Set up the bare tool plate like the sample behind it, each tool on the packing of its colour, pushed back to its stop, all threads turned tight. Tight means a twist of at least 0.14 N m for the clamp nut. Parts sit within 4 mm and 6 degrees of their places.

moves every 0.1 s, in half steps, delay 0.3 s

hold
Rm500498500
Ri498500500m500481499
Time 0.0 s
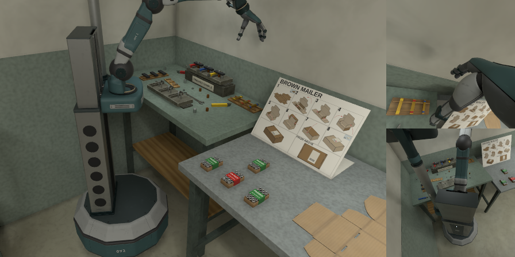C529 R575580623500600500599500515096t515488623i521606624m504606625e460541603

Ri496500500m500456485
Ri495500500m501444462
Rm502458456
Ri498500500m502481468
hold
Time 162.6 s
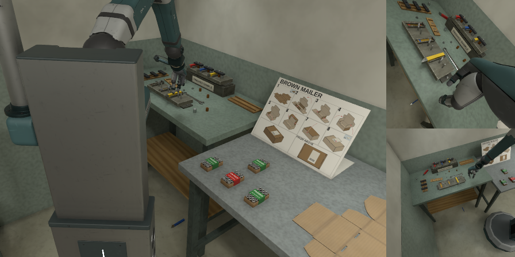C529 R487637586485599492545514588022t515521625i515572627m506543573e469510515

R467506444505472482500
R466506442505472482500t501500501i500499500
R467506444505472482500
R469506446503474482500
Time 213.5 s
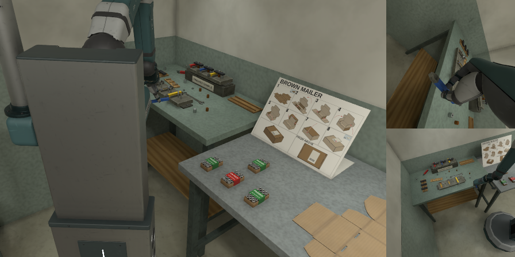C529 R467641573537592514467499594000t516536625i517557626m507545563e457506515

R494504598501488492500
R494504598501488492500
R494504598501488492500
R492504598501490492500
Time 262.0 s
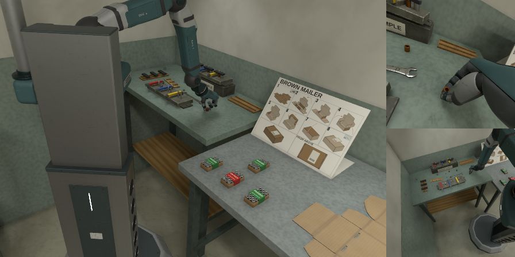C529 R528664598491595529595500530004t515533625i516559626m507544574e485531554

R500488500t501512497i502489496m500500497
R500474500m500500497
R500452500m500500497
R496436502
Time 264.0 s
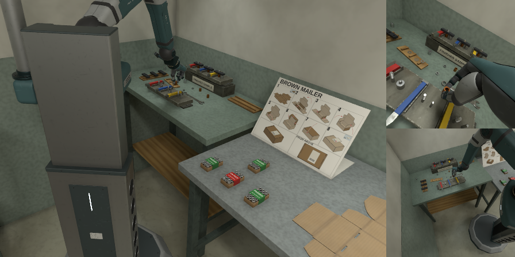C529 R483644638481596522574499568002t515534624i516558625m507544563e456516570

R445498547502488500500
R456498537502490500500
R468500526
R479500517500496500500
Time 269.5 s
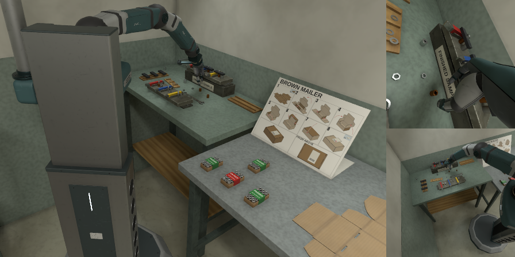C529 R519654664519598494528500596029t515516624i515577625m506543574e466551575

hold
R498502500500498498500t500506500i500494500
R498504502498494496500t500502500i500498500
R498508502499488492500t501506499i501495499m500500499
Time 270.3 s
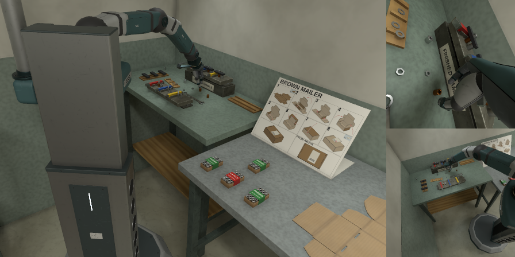C529 R519657664524597495522500598022t515521624i516573625m506543574e466555576

R498526500499492492500
R500524500t500501500i499500500
R500518500t500505499i500495499m500500498
R500508500500500500500t500501500i500498500m500500499
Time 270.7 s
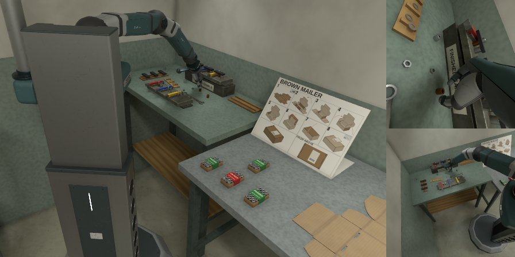C529 R519661664533594496512500599016t515525624i516569625m506543575e465557576

Rt500505499i501494499m500500498
Rt500498501i500502501m500500501
Rt500503500i500497500m500501500
Rm500500501
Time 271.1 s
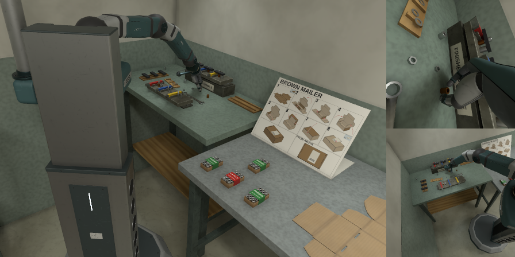C529 R519664664534594496511500599011t515528624i516566625m506543573e465561576

Rt500504500i500496500
R502500498t500503500i500496500m500500501
Rt500503500i500496500
Rt499503500i500496500
Rt500501500i500499500
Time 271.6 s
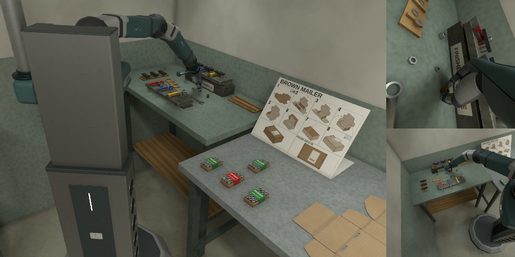C529 R519664664534594496511500599006t516531624i516562625m506543574e465561576

Rt500503499i500497499
Rt501507498i501492497m500500497
Rt501511497i502489496
R500498500m500500497
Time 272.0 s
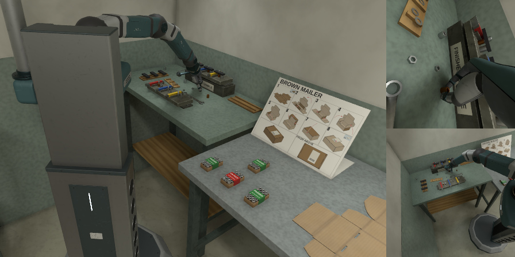C529 R519664664534594496511500599004t515533624i516560626m506543574e465561576

R500488500m500500497
R500476500t501510497m500500497
R500456500i501490497m500500497
R500440498m500500497
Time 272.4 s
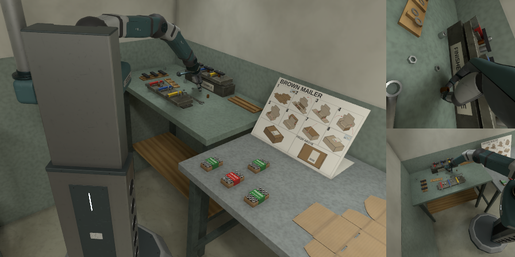C529 R519664664534594496511500599002t516534624i516558625m506544571e465561576

R501422490
R504416474500502500500m500500497
R507434446500506500500
R511462419500508500500m500500497
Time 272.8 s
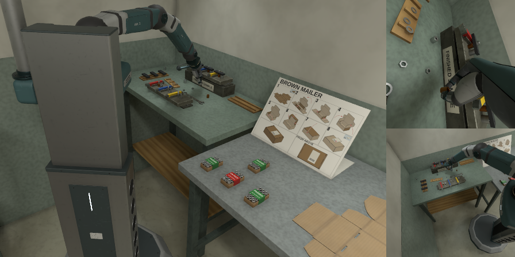C529 R519653664534594496511500599002t516534624i516558625m506544568e465552576

R514484405500510500500
R516496401500510500500
R516500399498512500500m500501498
R517500397498512500500
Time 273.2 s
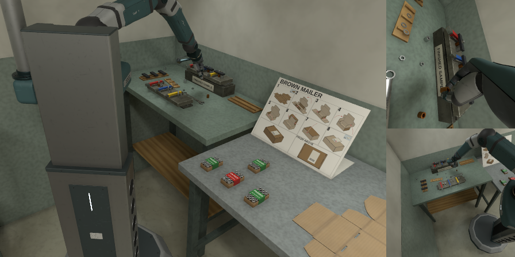C529 R521641651534594496515499599002t516534624i516558625m506544565e466532571

R517500397500514500500
R516502399500514500500
R516502399498514500500
R516502399498514500500
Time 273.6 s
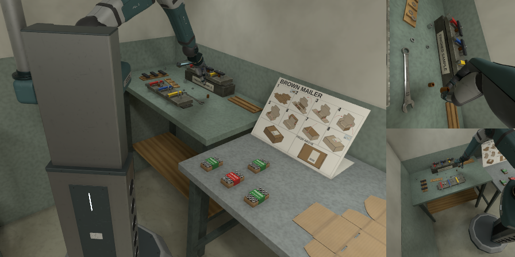C529 R523641629534594493524499597002t516534624i516558625m506545562e469521564

R517500397500516500500
R517500397500516500500
R518500399498516500500
R518502401498516500500
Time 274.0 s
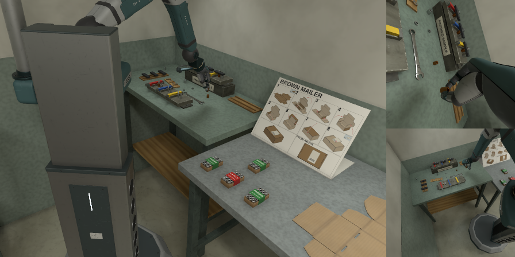C529 R526641608533594489534499594002t516534624i516558625m506545562e473514556

R516500409500516498500
R513500419500514498500
R512500435498512500500
R509500448498510500500
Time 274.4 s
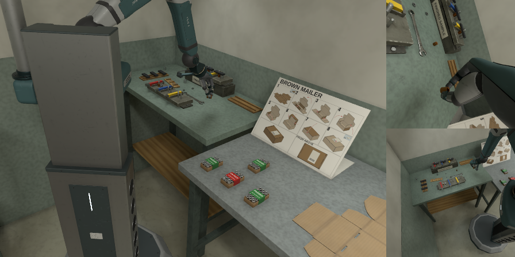C529 R529641587532594485545498589002t516534624i516558625m506545562e477509548

R506500462500508500500
R506500474
R503500486498502500500
R502500494
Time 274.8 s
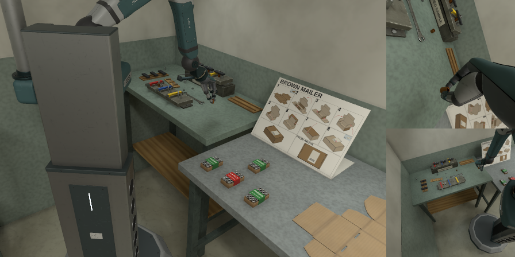C529 R531641574531593483552498585002t516534624i516558625m506545562e480507542

hold
hold
hold
B503500505
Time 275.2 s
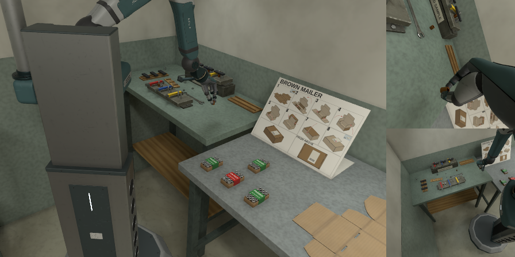C529 R532641572531593482553499585002t516534624i516558625m506545562e481507541

B508500514
B514500526
R498502504500500500500 B519501537
B524501546
R498500502 B528501553
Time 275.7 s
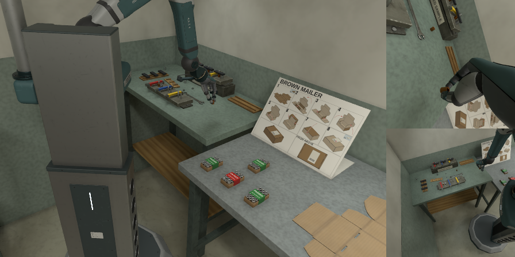C529 R530641574531593483552498585002t516534624i516558625m506545562e480507543

B532502561
B535502569
B538503573
B540503577
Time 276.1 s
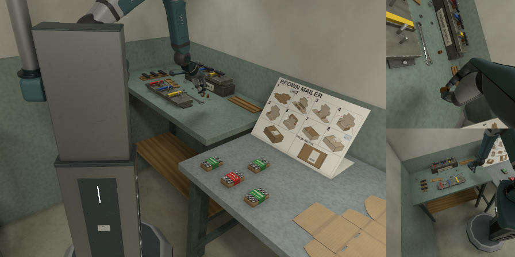C529 R518642598533593487540498591002t516534624i516558625m506545562e472507560

B542503579
B543503580
B542503580
B541503579
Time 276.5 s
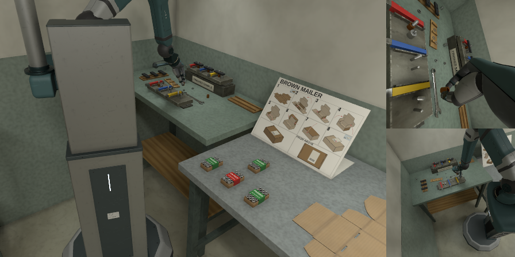C529 R490642632535593495519498598002t516534624i516558625m506545562e454507585

B540503576
B537503571
B534503566
B531502558
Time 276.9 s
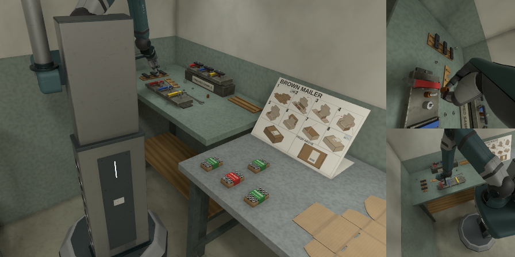C529 R452642663536593503496498600002t516534624i516558625m506545562e428507608

B527502548
B522502540
B517501532
R502498498 B511501521
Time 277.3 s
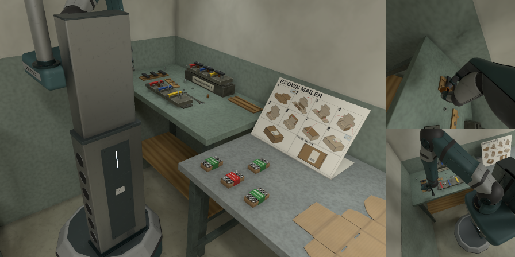C529 R415642680534593510476499597002t516534624i516558625m506545562e403507622

B505501511
B505501500
R502500500 B513501487
B526500470
